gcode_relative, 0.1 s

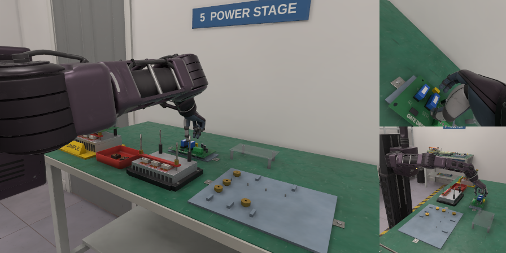R 677 20 64, 0 0 -100, 100 2 0, 42, tips 12 12 104, 20 66 105, 5 67 105, -9 34 55, -18 33 50. Base. Camera -59 -476 324, 80 55 -24, 57 -82 2

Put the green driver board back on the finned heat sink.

G91 G1 X-0.1 Y-0.6 Z-6.0 A0.0 B0.0 C0.0 S42.2
